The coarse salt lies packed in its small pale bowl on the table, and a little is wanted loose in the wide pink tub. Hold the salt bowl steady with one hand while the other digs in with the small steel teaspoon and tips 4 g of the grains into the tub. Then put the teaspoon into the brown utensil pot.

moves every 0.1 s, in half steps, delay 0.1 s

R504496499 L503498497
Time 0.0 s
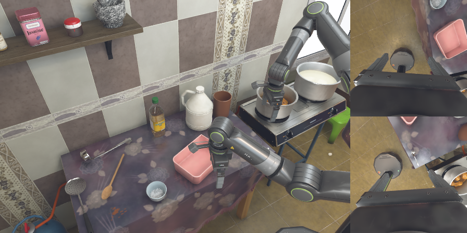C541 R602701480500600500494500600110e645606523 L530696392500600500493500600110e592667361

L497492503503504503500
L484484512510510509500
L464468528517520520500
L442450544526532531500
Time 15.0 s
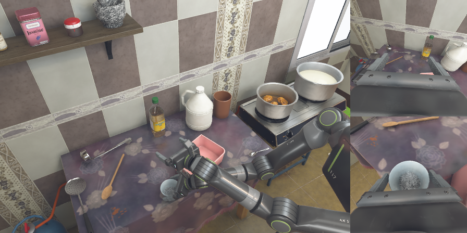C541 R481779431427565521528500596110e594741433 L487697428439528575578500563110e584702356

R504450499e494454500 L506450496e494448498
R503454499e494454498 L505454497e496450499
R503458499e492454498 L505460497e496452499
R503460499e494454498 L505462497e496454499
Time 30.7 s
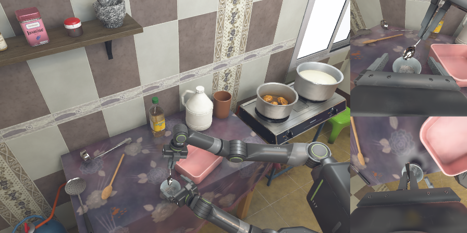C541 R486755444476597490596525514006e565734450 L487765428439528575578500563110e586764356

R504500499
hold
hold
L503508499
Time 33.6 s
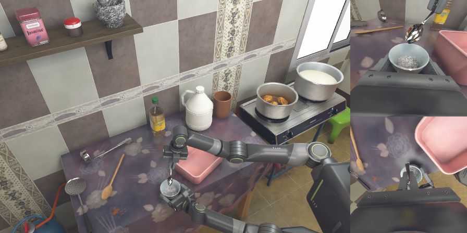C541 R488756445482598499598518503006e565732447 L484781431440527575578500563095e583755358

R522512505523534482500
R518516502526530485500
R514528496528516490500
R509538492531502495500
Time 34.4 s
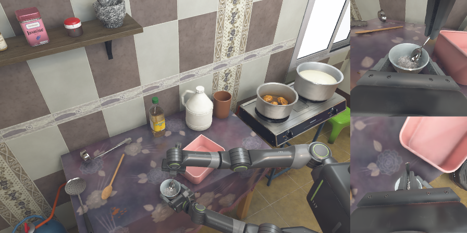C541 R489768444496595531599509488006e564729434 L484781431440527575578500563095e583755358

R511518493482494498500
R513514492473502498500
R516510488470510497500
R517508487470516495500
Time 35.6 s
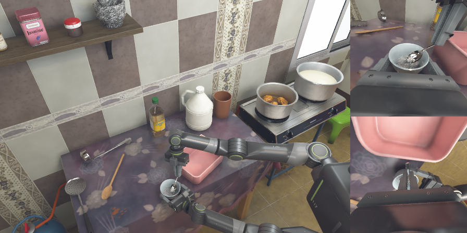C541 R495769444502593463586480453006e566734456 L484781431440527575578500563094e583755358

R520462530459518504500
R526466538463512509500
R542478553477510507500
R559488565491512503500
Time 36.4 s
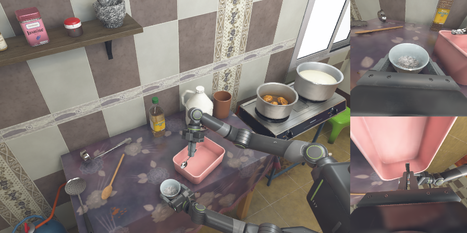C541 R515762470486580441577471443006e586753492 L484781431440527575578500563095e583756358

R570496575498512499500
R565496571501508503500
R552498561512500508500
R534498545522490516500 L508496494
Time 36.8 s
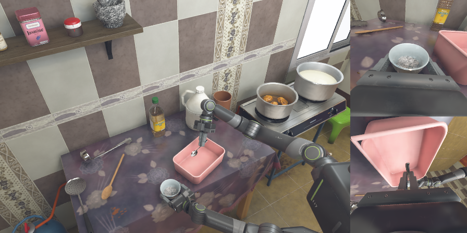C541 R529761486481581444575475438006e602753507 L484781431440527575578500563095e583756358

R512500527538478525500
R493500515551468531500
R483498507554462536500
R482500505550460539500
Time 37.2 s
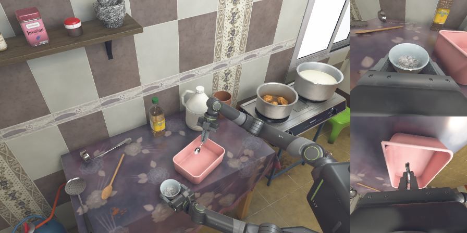C541 R529762491473590465587507451006e604753509 L484781430440527575578500563095e583755358

R484504503548458541500
R485504501545454542500
R483504501543452541500
R484504499541452543500
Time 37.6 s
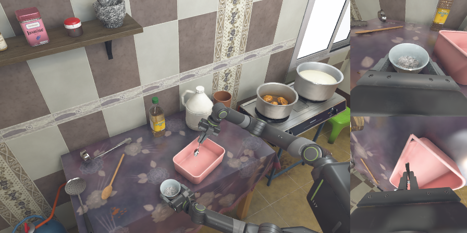C541 R524763492450585486586550498006e611757512 L484781431440527575578500563095e583755358

R485504495537448543500
R485504495533446542500
R487504496530450539500
R489504494526456536500
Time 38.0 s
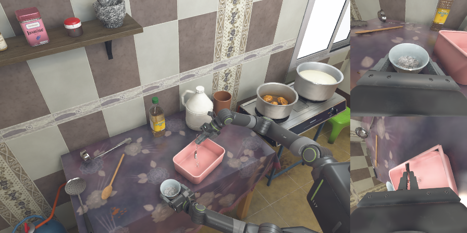C541 R520765491430570483559569543006e622758517 L484781430440527575578500563095e583755358

R496502494517472524500
R499498496507488511500
hold
hold
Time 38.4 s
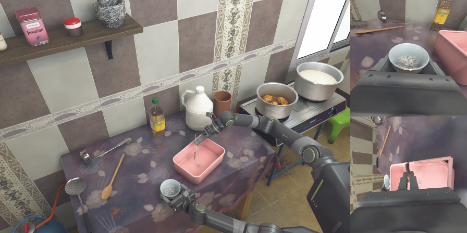C541 R519765490426563478544571555006e626758518 L484781430440527575578500563095e583755358

R503498499500500500500
hold
R503498499499502497500
R506496500493514489500
R510492501483528480500
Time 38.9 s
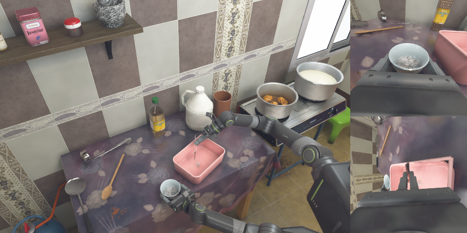C541 R519765490426564479546571553006e625758518 L484781430440527575578500563095e583755358

R516490503475542467500
R520490504467554458500
R522488503461558452500
R523484499458556453500
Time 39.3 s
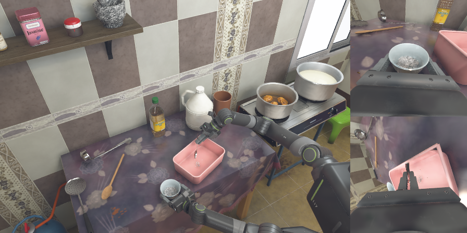C541 R522764491440579487577561517006e614757513 L484781430440527575578500563095e583755358

R522482497456554454500
R516482495453550456500
R489482482460538466500
R455482464471524480500
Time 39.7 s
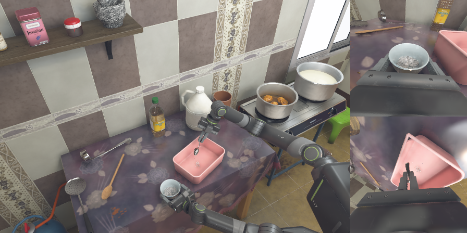C541 R525760491464590476590528468006e602754507 L484781430440527575578500563095e583755358

R422484448482510492500
R401486435494502498500
R397488427506500496500
R404488421515498492500
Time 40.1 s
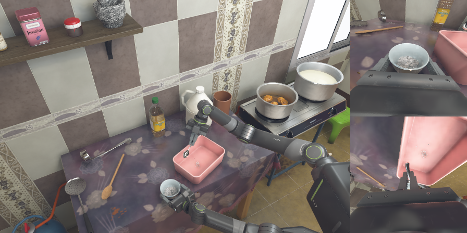C541 R507758479469590468590516459006e580749486 L484781430440527575578500563095e583755358

R422488414525498487500
R441488414533500483500
R465488426534498486500
R485490443531498489500
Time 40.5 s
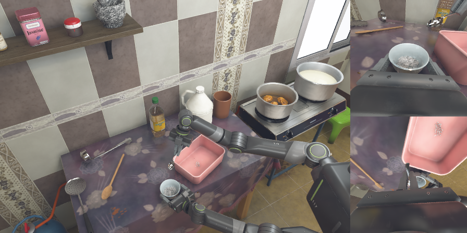C541 R491755460481597485592512462006e567732459 L484781430440527575578500563095e583755358

R494492452526498490500
R496490453524498491500
R500498454526496491500
R507520460525496493500
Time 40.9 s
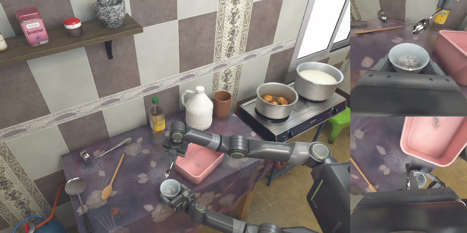C541 R488754449489599505593512466006e565718443 L484781431440527575578500563095e583755358

R510538470527496496500
R507552483528498498500
R507550490525498500500
R506544494517498499500
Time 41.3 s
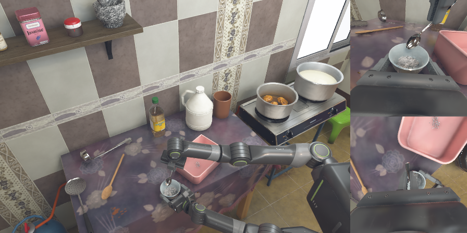C541 R488763444492596525595515472006e564729435 L484781430440527575578500563095e583755358

R508536496
R509530497492500499500
R509526497480500498500
R510518495472502497500
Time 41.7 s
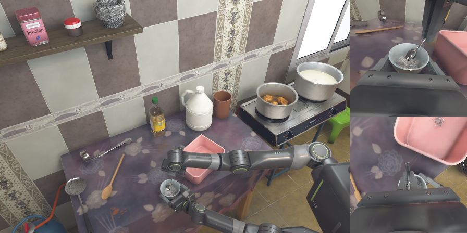C541 R488771443492596526595515472006e564733436 L484781430440527575578500563095e583755358

R512512489468506496500
R515510486468512496500
R518506483470514497500
R517504487470516497500
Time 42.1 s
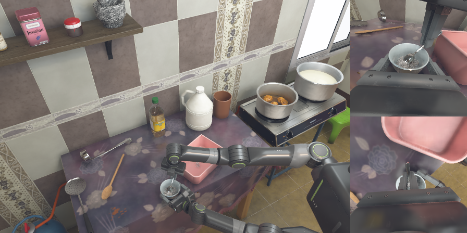C541 R489774441496600505594505465006e564731440 L484781431440527575578500563095e583755358

R518496491468518494500
R520486498467524492500
R522476505467528492500e504488535
R521468513466526495500
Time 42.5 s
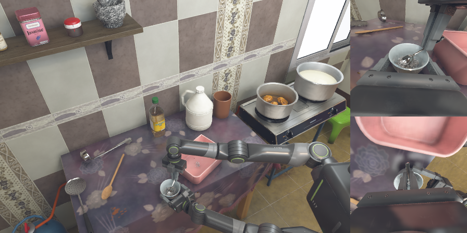C541 R491773440500598478586489450006e565727448 L484781430440527575578500563095e583755358

R519466521460520500500
R514460528456512507500
R516462535461506511500
R530470545471502512500
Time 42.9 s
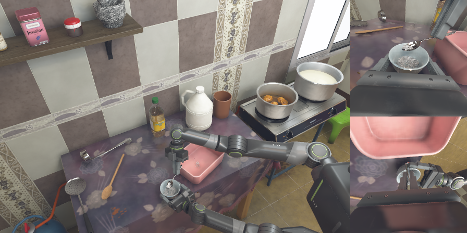C541 R493765446495587450579473445006e568735462 L484781431440527575578500563095e583755358

R545482556482500509500
R562490568491502503500
R571494573496504501500
R573498574498506499500
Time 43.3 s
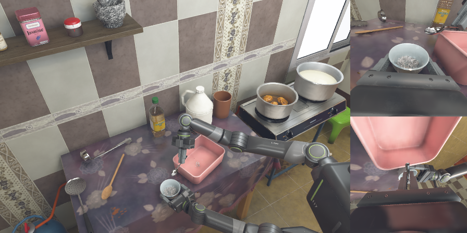C541 R503762460489580441579471447006e577748481 L484781431440527575578500563094e583755358

R571498573500506500500
R570498575500506500500
R570496575498506499500
R570496575498508499500
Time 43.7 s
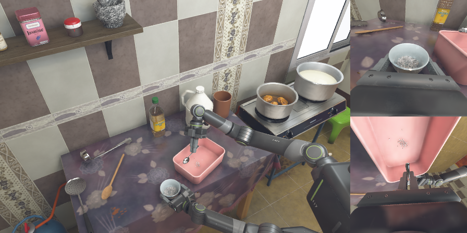C541 R518762477486580441577471443006e591753498 L484781431440527575578500563095e583755358

R570498575500508500500
R569498574500506500500
R569496574500506500500
R569496573500506500500
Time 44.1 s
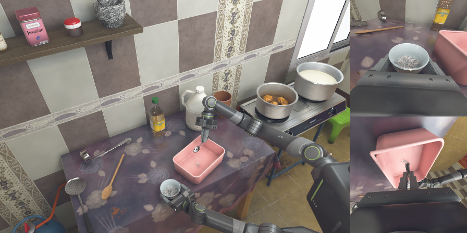C541 R533761494483579441574471439006e608750512 L484781431440527575578500563095e583755358

R561498564500506500500
R543498543
R524498522
R510498507500500500500
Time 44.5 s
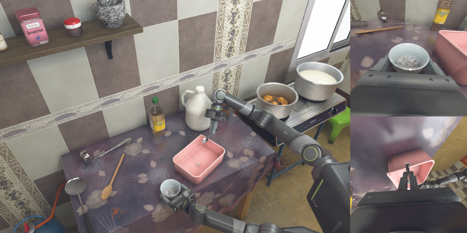C541 R544761507481579442571471436006e620746519 L484781431440527575578500563095e583755358

hold
hold
hold
hold
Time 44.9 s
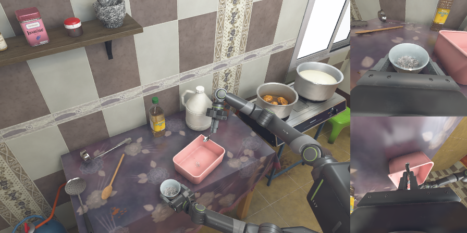C541 R544761508481579442571471436006e620746519 L484781430440527575578500563095e583755358

R505498497
hold
hold
hold
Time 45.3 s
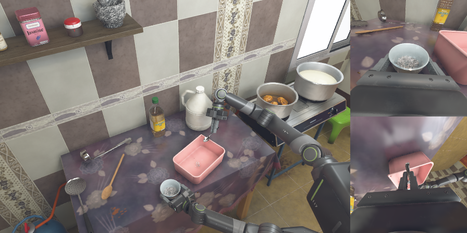C541 R545761508481579442571471436006e620745519 L484781430440527575578500563095e583755358

R503496499510496503500
R498496499520490509500
R494494500537480514500
R489492501552470521500
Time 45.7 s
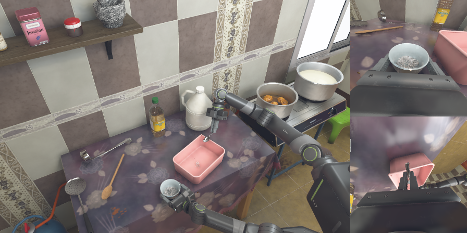C541 R544761508480584450576481438006e619745519 L484781431440527575578500563095e583755358

R487490502558464523500
R487490502559462525500
R485494500557458527500
R486496498554454528500
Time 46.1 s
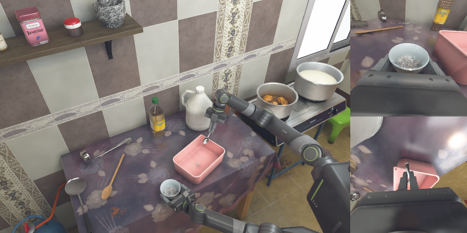C541 R540760508473595484590520462006e619745518 L484781430440527575578500563095e583755358

R485498495552452527500
R485498493550450529500
R485500489546446527500
R487500487544444527500
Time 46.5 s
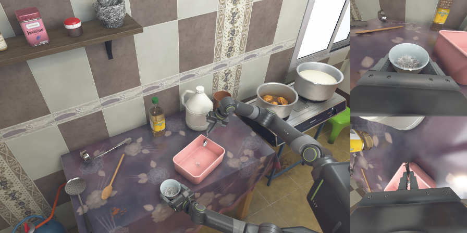C541 R537760508454588507588545511006e625745521 L484781430440527575578500563095e583755358

R488500486540444525500
R490500486536448524500
R491500489528460517500
R497498491517474512500
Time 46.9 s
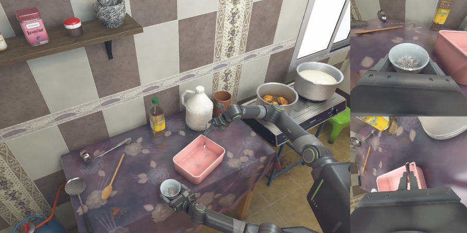C541 R533761505435575509565550557006e635740524 L484781430440527575578500563095e583755358

R499498496508488507500
hold
R503498499500500500500
hold
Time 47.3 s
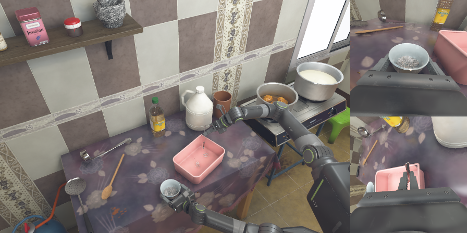C541 R533761504431572507558549565006e637739525 L484781430440527575578500563095e583755358

hold
hold
hold
R506494502495508496500
R509492505486520491500
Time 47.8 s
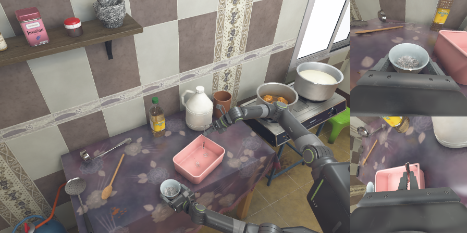C541 R533761504433573508560549563006e636739525 L484781430440527575578500563095e583755358

R512490508472538483500
R517488512461554477500
R520484511456562473500
R522480509453560470500
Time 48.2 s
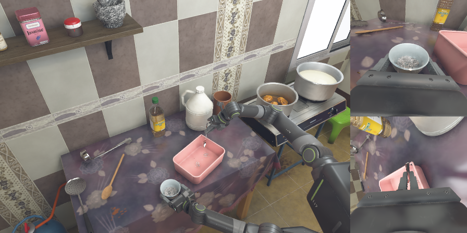C541 R536758507449586508585548522006e626744521 L484781430440527575578500563095e583755358

R521478507456552473500
R518480504462542480500
R512484502475526486500
R506492500487512494500
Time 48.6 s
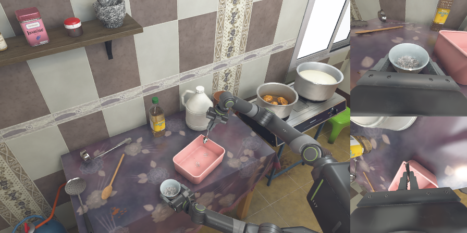C541 R539754508465594496592533481006e618744518 L484781430440527575578500563095e583755358

R504496499
hold
hold
hold
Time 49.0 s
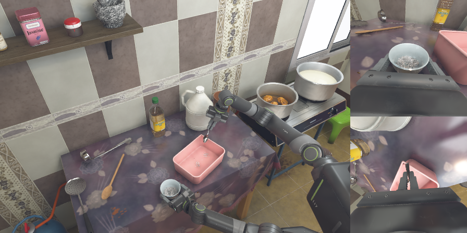C541 R539754508466594495592532479006e618743518 L484781430440527575578500563095e583755358

R503490511504496501500 L508494494
R505478529510494503500 L506492494
R511460556520488504500 L502488492500496500500
R516446581528482505500 L501486492500490500500
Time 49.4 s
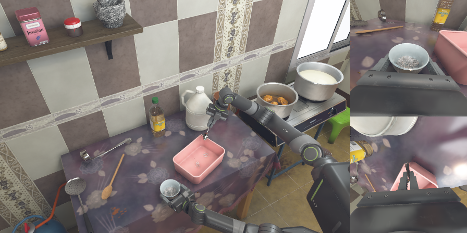C541 R540750516464593500593535487006e619740519 L483781430439528574577500564095e583756358

R522442595531480502500 L499490491500486500500
R527442599534478498500 L494492487502482501500
R533446599535478495500 L492494487502480501500
R540450599537478489500 L492494487500480500500
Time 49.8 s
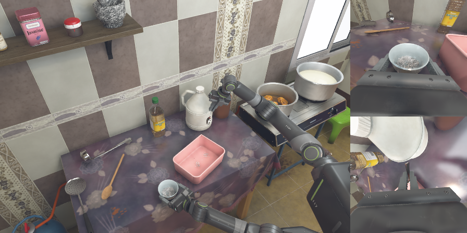C541 R545738538464592517593535511006e622731521 L481780428430528566568499573095e585759359

R548454599535476484500 L494496487500482500500
R552458599531474481500 L495496488499484502500
R557466598528474478500 L499498489499488502500
R559472597524474478500 L501500492502492501500
